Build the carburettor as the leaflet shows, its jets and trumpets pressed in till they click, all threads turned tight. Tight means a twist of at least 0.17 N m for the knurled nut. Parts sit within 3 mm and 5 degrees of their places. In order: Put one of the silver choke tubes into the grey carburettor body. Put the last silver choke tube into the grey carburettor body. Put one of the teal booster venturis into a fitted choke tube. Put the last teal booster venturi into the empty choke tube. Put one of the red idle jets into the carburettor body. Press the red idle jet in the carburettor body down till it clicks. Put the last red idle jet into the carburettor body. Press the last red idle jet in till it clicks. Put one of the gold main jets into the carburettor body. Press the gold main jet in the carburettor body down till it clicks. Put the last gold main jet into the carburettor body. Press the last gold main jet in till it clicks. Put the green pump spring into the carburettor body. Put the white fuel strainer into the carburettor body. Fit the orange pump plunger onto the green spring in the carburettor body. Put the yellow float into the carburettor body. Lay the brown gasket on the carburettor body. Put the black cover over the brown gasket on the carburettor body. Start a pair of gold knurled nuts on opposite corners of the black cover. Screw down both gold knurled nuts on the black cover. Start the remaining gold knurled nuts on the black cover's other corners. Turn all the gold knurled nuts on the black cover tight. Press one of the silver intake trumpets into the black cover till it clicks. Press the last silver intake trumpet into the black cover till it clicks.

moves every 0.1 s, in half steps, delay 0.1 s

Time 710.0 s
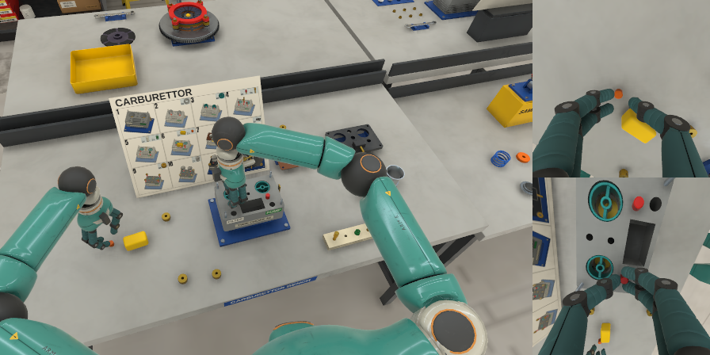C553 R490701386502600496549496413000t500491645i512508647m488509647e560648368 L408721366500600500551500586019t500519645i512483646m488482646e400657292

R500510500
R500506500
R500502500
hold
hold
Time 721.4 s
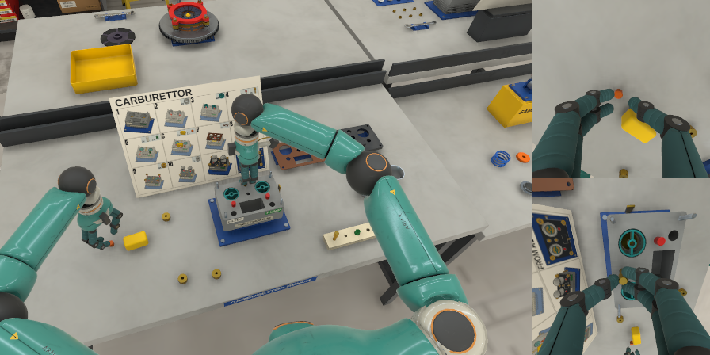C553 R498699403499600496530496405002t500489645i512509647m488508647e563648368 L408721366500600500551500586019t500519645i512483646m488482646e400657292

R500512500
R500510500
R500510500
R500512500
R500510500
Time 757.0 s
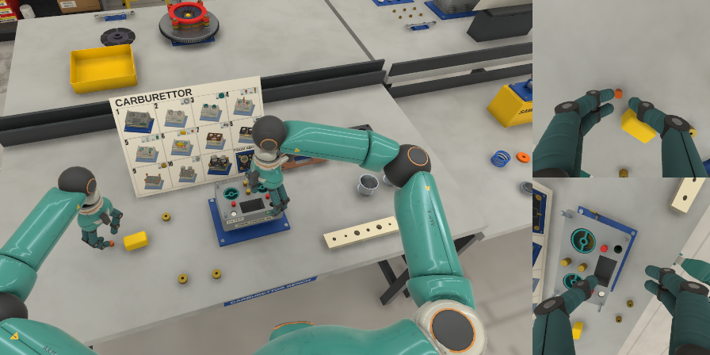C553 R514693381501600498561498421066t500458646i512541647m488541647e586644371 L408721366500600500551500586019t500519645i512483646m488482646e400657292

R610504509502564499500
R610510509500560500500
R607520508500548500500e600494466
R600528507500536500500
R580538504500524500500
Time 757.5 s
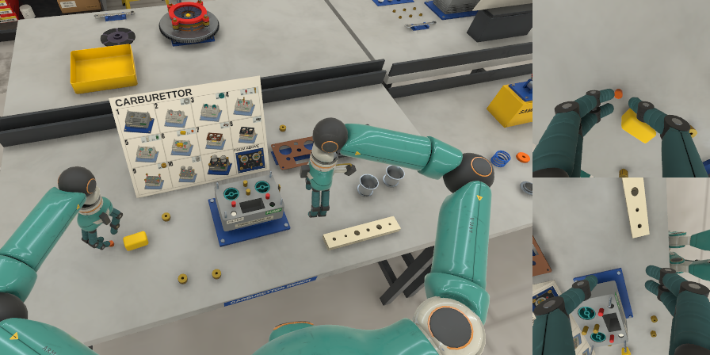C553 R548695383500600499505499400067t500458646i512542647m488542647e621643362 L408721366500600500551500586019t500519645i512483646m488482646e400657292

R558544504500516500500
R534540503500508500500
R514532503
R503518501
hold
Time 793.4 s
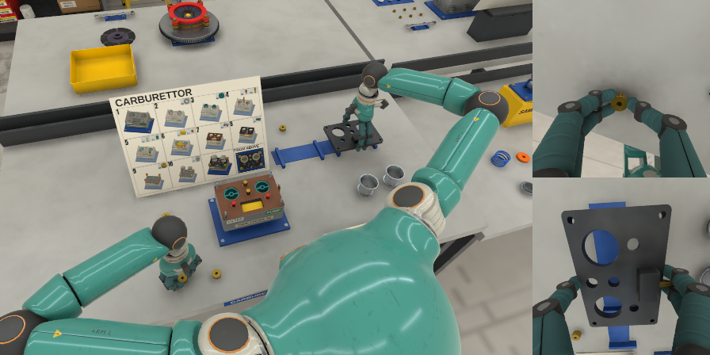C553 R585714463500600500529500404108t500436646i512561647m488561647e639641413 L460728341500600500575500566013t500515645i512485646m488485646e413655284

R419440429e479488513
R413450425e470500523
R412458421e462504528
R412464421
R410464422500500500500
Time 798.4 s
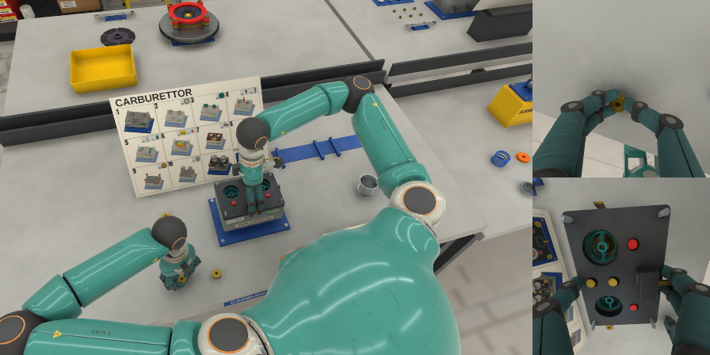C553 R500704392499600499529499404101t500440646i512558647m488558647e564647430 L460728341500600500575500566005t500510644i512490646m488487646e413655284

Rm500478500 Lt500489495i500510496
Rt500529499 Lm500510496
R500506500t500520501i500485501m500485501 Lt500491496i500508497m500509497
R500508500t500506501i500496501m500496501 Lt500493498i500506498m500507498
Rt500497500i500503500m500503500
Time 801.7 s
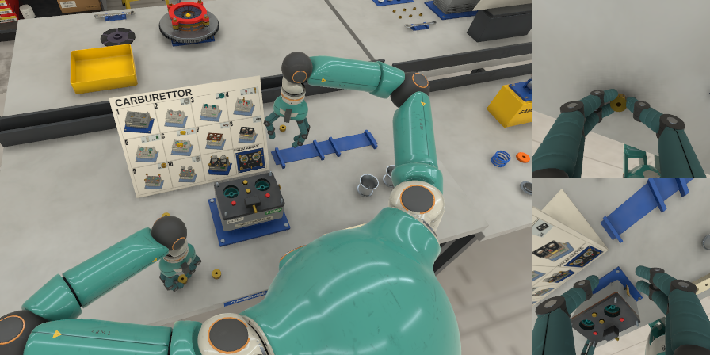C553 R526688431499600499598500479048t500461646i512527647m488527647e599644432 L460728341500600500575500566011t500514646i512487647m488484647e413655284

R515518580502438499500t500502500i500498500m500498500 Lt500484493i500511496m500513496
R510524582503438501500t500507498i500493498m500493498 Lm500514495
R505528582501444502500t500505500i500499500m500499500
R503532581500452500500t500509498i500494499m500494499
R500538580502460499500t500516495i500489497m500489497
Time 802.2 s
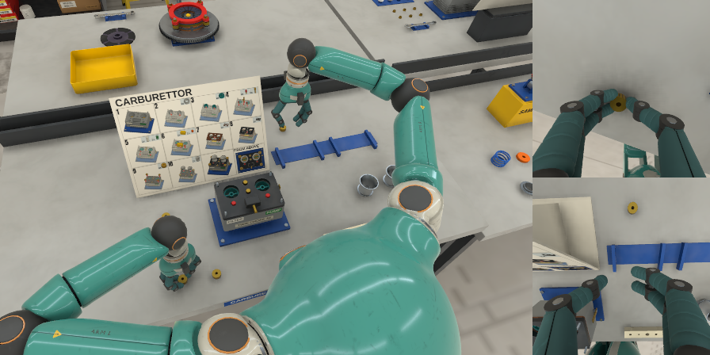C553 R530694454499600499593501536030t500474645i512521646m488521646e600649432 L460728341500600500575500566011t500514646i512487647m488484647e413655284

R494544576503468501500t500500501i500502500m500502500
R493550572501476502500t500496502
R492558566500480500500
R491562553503484501500
R490562539503488501500
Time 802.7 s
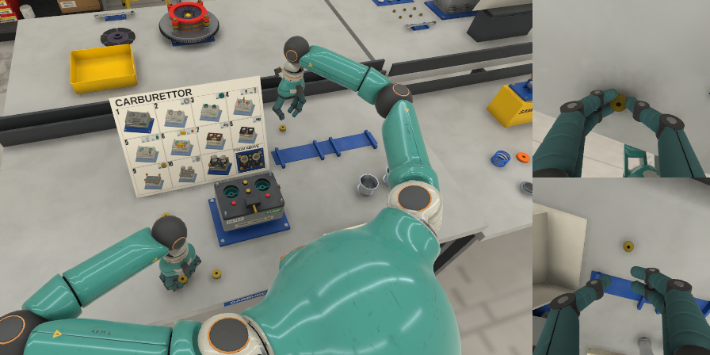C553 R530707475500600498580501561027t500477645i512522646m488522646e591656434 L460728341500600500575500566011t500514646i512487647m488484647e413655284

R495556524502492499500 Lt500483492i500512495
R497546514
R499532507
R499522503501500502500
R498512501
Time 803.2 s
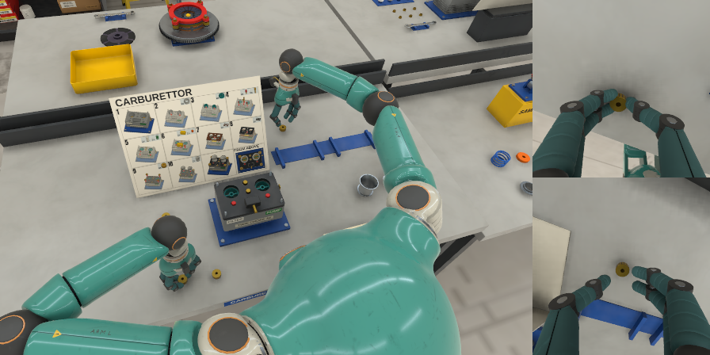C553 R529721481501600500575500566029t500477645i512523646m488523646e586662434 L460728341500600500575500566011t500514645i512487647m488484647e413655284

hold
hold
hold
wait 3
R500516500
R501530502t500504500i500497500m500497500
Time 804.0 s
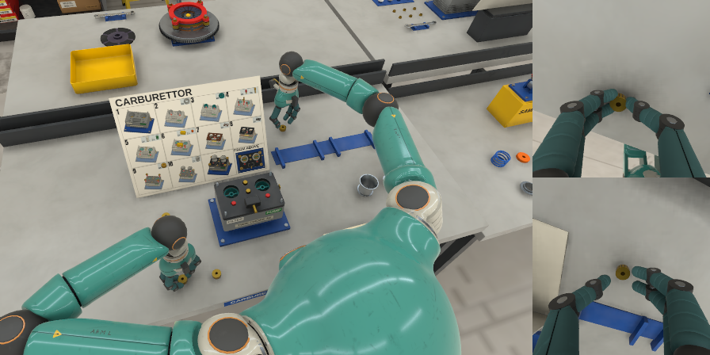C553 R529723481500600500575500566029t500477646i512523646m488523646e586663434 L460728341500600500575500566011t500514645i512487647m488484647e413655284

R501530502t500505500i500496500m500496500
R500522500t500505500
R500512500t500505500i500496500m500496500
R500504500t500505500i500496500m500496500
Rt500505500i500496501m500496501
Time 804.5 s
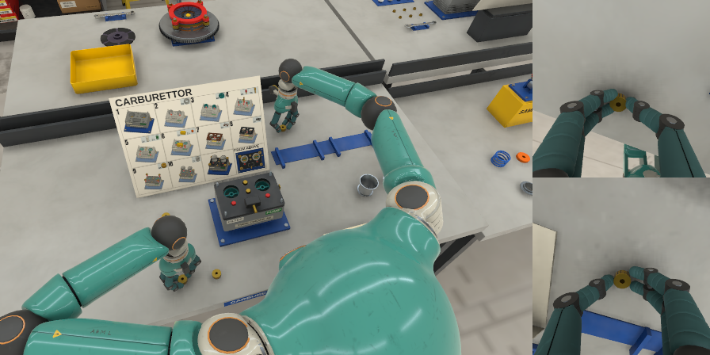C553 R529729482500600500575500566018t500483646i512518646m488518646e586666434 L460728341500600500575500566011t500514645i512487647m488484647e413655284

Rt500500499i500496500m500501500
Rt500502499i500499500m500499500
Rt500507497i500496498m500495498
R500496500t500512496i500494497m500491497 L500496500
R504470494500496500500i500493497 L501472502500498500500
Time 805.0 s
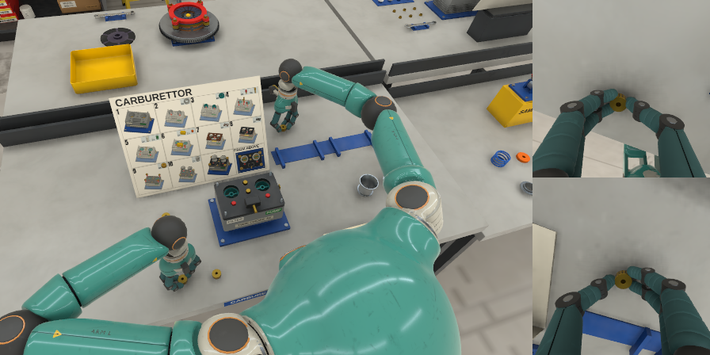C553 R529729482500600500575500566015t500484645i512516647m488517647e586666434 L460728341500600500575500566011t500514645i512487647m488484647e413655284

R508442482500490500500 L506444509503490501500
R517426456500472500500 L515424520501466502500
R525422434500452500500 L524420531500440500500
R528430420502432499500t500510496i500492497m500491497e567456494 L528432536500424500500
R523444413500418500500t500512495i500491497m500490496 L527448534500416500500e509474548
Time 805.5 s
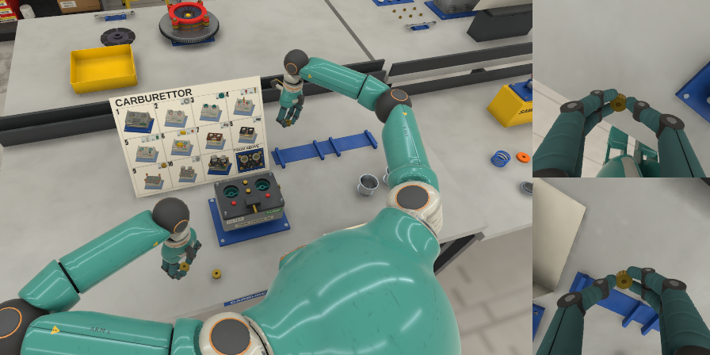C553 R532714473500600500560500580013t500486645i512516646m488517646e595658434 L463712345500600500556500583011t500514645i512487647m488484647e414649288

R515456416499412498500t500513495i500490497m500489496 L524460531500414500500e512472545
R510460425499410498500t500514494i500489496m500488496 L522466532501412502500e510476541
R504472429497410499500 L520476528500412500500e511484539
R498474432497410499500t500513494 L520476528500412500500e513482536
R492474432500410500500 L522478528500412500500e515478537
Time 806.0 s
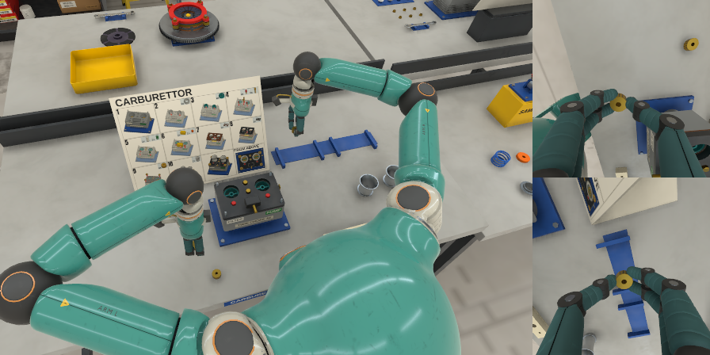C553 R535702451500600501482499598012t500486645i512515646m488517646e607651431 L470701354500600500478500598011t500514645i512487647m488484647e417642300

R487476432500410500500 L522480528501412502500
R482480430499410498500 L522480528501412502500
R474478426500410500500 L521478530503414501500
R462482418498414501500 L524484533502414499500
R451484412497418499500 L528484536500412500500
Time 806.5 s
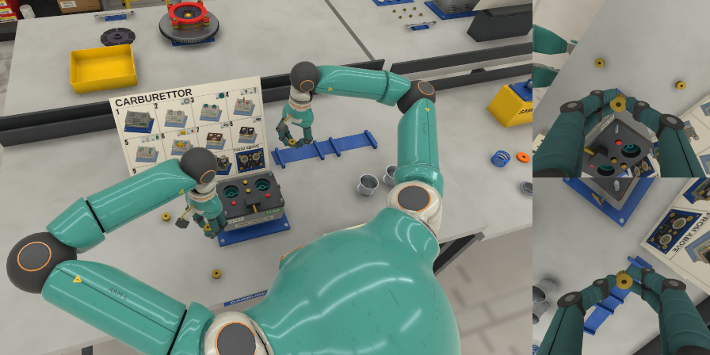C553 R531695431500600501413499550012t500486645i512515646m488517646e604650432 L476695362499600500413499549011t500514645i512487647m488484647e422637310

R444492417499434498500e425498507 L533486543500416500500e529476549
R445500429500454500500e428500503 L535490548502424499500e533478549
R459510452500474500500 L528504538500446500500
R476518473500486500500 L519516525500468500500
R489510489498494501500 L509510511502486499500
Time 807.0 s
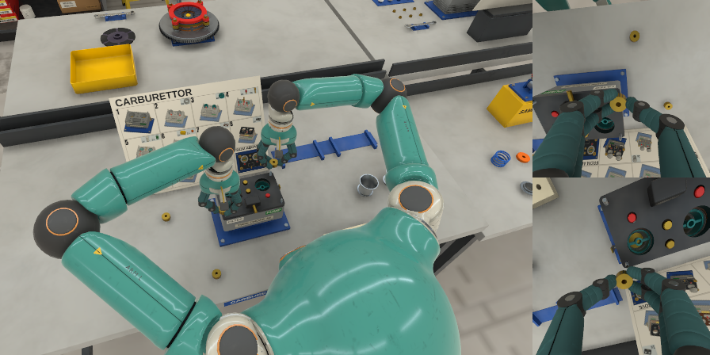C553 R517694411500600501400500497012t500486645i512515646m488517646e585651434 L485693373500600499402500481011t500514645i512487647m488484647e429632323

R497504497498498501500 L503504503
hold
hold
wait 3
R502500499 L499500498500498500500
R503502497 L497504497
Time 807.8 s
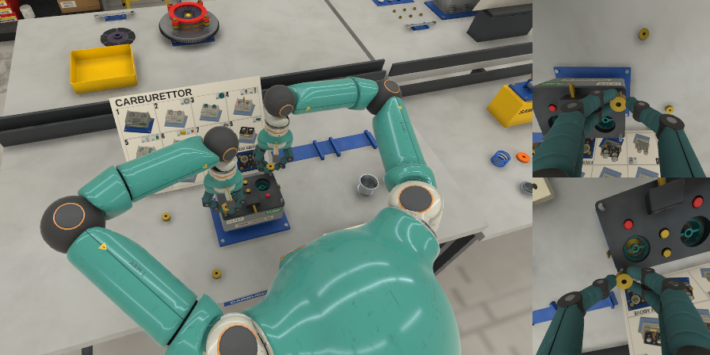C553 R515696409500600500400500494012t500486645i512515646m488517646e584652434 L486695375500600500403500474011t500514645i512487647m488484647e430633324

R503504497500502500500 L497506497t500483492i500511496
L499506498501500502500
R500504500 L500506500
R500506500 L500506500
R500510500 L500508500
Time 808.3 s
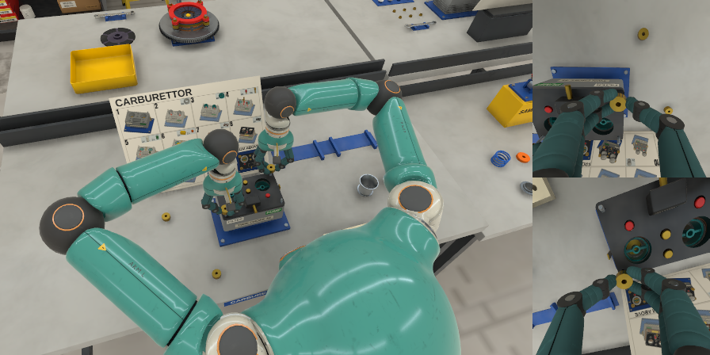C553 R516697409500600500400500495012t500486645i512515646m488517646e584652434 L485696374499600500404499474011t500513645i512487647m488484647e430634324

R500510500 L500508500
R500508500 L500510500
R500508500 L500510500
R500508500 L500508500
R500508500 L500508500
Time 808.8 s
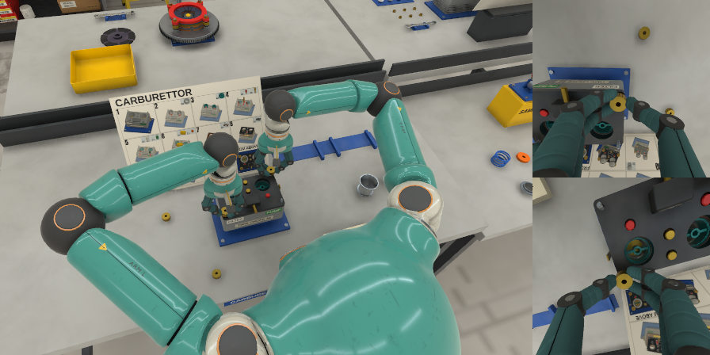C553 R516699409500600500400500495012t500486645i512515646m488517646e585654434 L485698374499600500404499474011t500513645i512487647m488484647e429635324

R500508500 L500508500
R500500500 L500500500
hold
hold
hold
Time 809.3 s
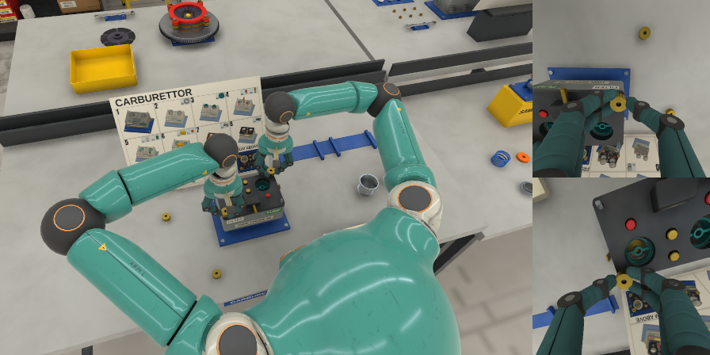C553 R516700409500600500400500495012t500486645i512515646m488517646e585654434 L485699374500600500404500474011t500514645i512487647m488484647e429635324

hold
hold
R499498498500548500500 L499500503500548500500
R498498496500596500500 L500500504498598501500
R498500496500612500500 L500502504498614501500
R498500496500616500500t500512495m500487495 L500502506499616498500
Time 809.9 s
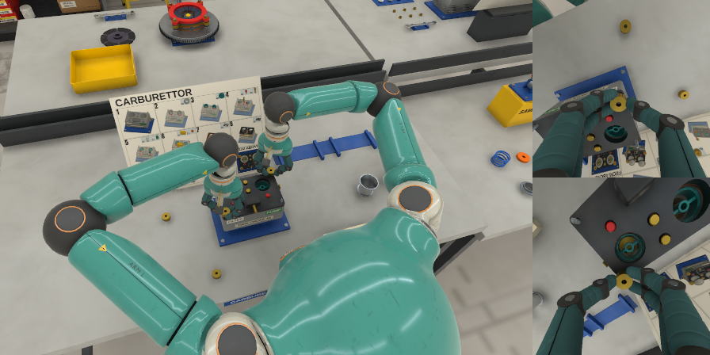C553 R516700409500600500408500540012t500486645i512515646m488517646e584654434 L485699374499600500402499520011t500514645i512487647m488484647e429637325

R498500496500616500500e500490500 L502500506499616498500
R498500496500614500500 L502502506500616500500e500510504
R499500498498614501500 L504502505500616500500
R497500497498616501500 L504502505500616500500
R497500497500616500500 L505502502500616500500
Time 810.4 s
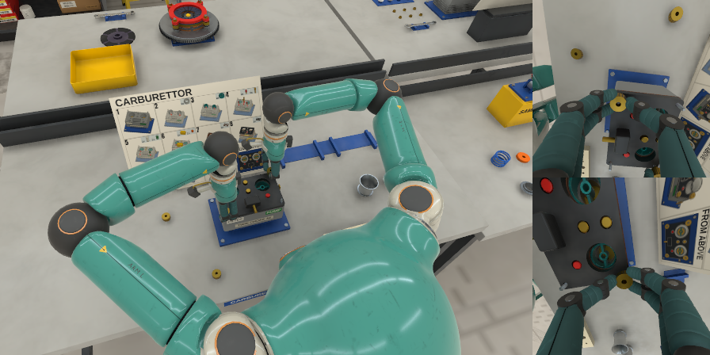C553 R515700408500600500494500600012t500486645i512515646m488516646e584651434 L486699375500600500474500597011t500513645i512487647m488484647e429641326

R497500499500614500500e502486499 L505502502500616500500
R499500498498614501500 L504502500500616500500
R499500498498616501500 L506502500500616500500
R497502499500616500500 L506502498499616498500
R499502498500614500500 L504502498499616498500e498510501
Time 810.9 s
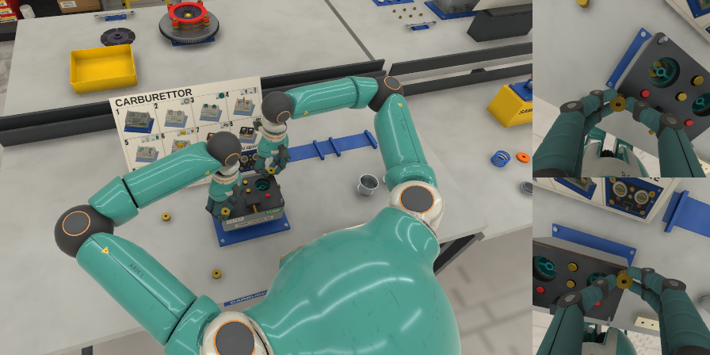C553 R514700409500600500586500550012t500486645i512515646m488516646e584649433 L487699375499600500574501567011t500513645i512486647m488483647e429646328

R500500500500614500500 L503502497500616500500
R499498498498614501500e504486498 L503502497500616500500
R499498498498616501500 L500502496499616498500
R501500497500614500500 L500502496499616498500
R501500497500614500500 L498502496499616498500
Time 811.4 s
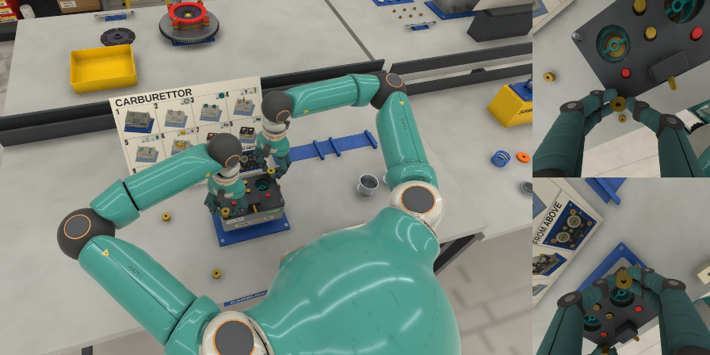C553 R514700410500600500584500446012t500486645i512515646m488516646e584646433 L487699374500600500593500464011t500513645i512487647m488483647e428649328

R501500497498616501500 L498502496499616498500
R501500497498616501500e506484498 L497502497498616501500
R501500497500614500500 L497502497498616501500e500506500
R501500497500614500500 L496502500497616499500
R501500497500616500500 L496502500497616499500
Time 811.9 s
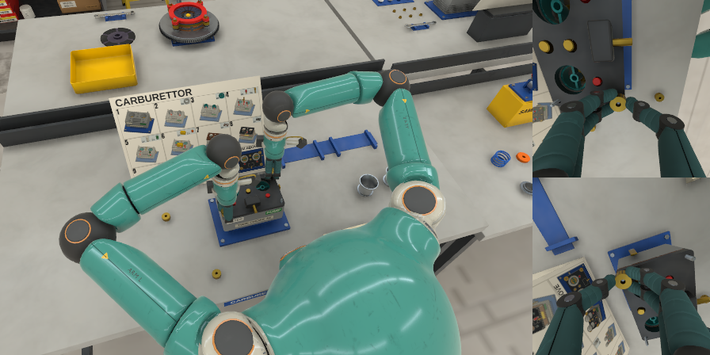C553 R515700410500600500491500400012t500485645i512514646m488515646e585643432 L487699374500600500510500400011t500513645i512487647m488484647e428653328

R501500497500616500500 L496502500499616498500
R501500497501608502500 L496502502499608498500
R501500497501566502500 L496502502500566500500
R502500499500522500500 L498502501498524501500
R500500500
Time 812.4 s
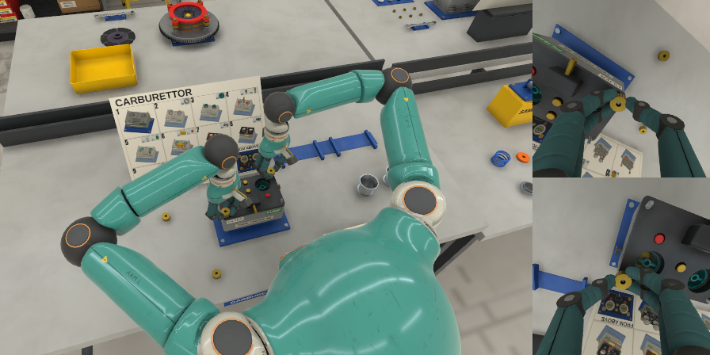C553 R516700410500600501420500440012t500485645i512514646m488515646e586641432 L486699373500600500432500427011t500513645i512487647m488484647e428656328

hold
L500500500500500500500
hold
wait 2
R500498500t500512495i500493497m500491496 L500500500500496500500t500485493i500510497m500512496
R500498500500494500500t500505498i500497499m500496499 L501502502501492502500t500494498i500504499m500505499
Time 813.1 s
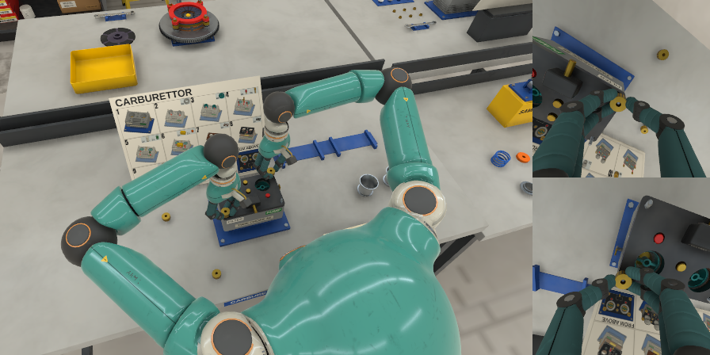C553 R516700410500600500420500440012t500485645i512514646m488515646e586641432 L486699374500600500431500428011t500513645i512487647m488484647e428656328

R500498500500478500500t500499500i500501500m500501500 L501502502501478502500t500501500i500499500m500499500
R500496500500458500500t500498500i500502500m500502500 L501500502500458500500t500502500i500498500m500498500
R498496501500428500500t500497500i500503500m500503500 L501500502500426500500t500502500i500496500m500497500
R498496501499400498500t500496500i500503500m500503500 L501498502501400502500t500503500i500496500m500496500
R498498501499388498500t500494500i500505500m500505500 L502498504501388502500t500507499i500492499m500494499
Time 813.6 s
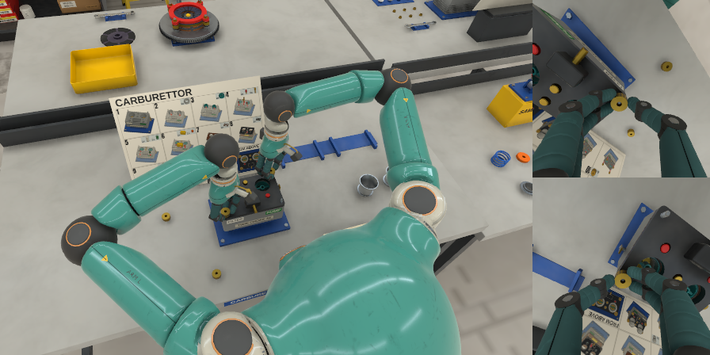C553 R515699410500600500452500412019t500482646i512517646m488519646e586643432 L486699374500600500469500405018t500517646i512484647m488481647e428655328

R496498502500386500500m500503500e498504501 L501498502500386500500t500507499i500493499m500497499
R498500501500386500500 L501500502500386500500i500496500
R497500499500386500500t500499500 L503500501501384502500t500501500i500499500e503482501
R497500499499384498500i500501501 L503500501501386502500
R499500498499384498500 L501500502500386500500i500501500
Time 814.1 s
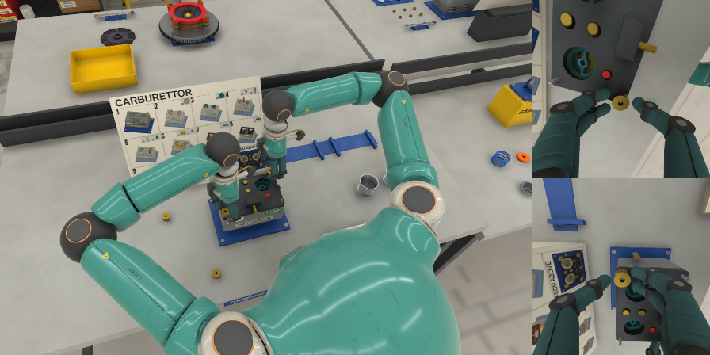C553 R515699410500600500556500417028t500477646i512521646m488522646e585645433 L487699374499600499570500428030t500524645i512477647m488478646e428651328

R499500498500386500500 L501500502500386500500
R499500498500386500500e498506501 L501500502501386502500
R499500498500386500500 L500500500501386502500e501482497
R501500497500386500500 L500500500501386502500
R502500499500386500500 L499500503503386501500
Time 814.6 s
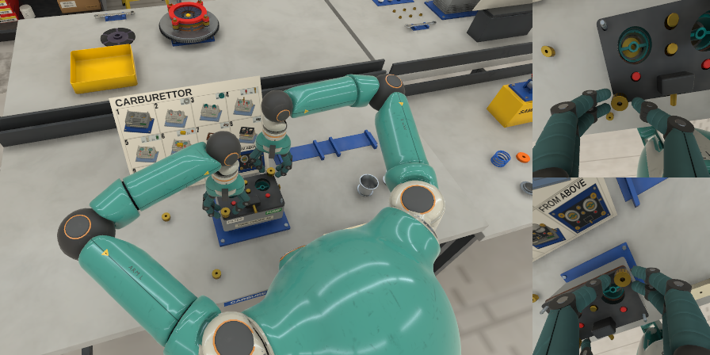C553 R514699409500600500599500511028t500476646i512522647m488522646e584648433 L487698375500600499596500529029t500523645i512478647m488478646e429648328

R502500499500386500500 L499502503502386499500
R499500498500386500500e503504501 L498500501500386500500
R501500497500384500500 L498500501500386500500
R502500499500386500500 L498500501501386502500e500480496
R503500501499386498500 L497500499501386502500
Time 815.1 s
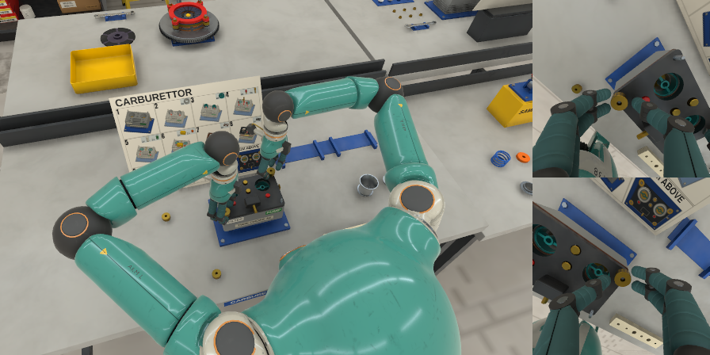C553 R515699409500600500546500589028t500476646i512522647m488522646e584650433 L486699375501600500530500595029t500523645i512478647m488478646e428645327

R503500501502386499500 L497500499500386500500
R500500500500386500500e500504500 L499500498500386500500
R502500499499386498500 L499500498501386502500
R503500501499384498500 L500500500501386502500
R501502502500384500500 L500502500501386502500e503478497
